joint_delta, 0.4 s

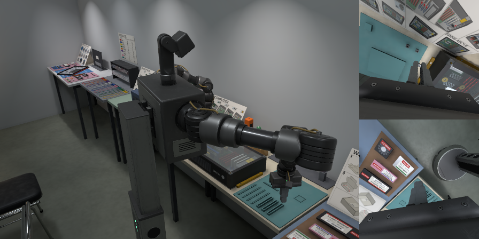R joints 94 61 -113 130 -73 -11 87, 369 -370 232, 0 0 -100, -94 33 0, 0. L joints 80 60 -108 76 -63 1 133, 486 548 146, 0 0 -100, 44 -90 0, 8. Torso joints 882. Base. Camera -323 -1131 1054, 31 85 -42, 93 -37 -7

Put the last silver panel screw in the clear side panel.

R498500500499501498499500 L510409496563489462552492 T501 B500500500
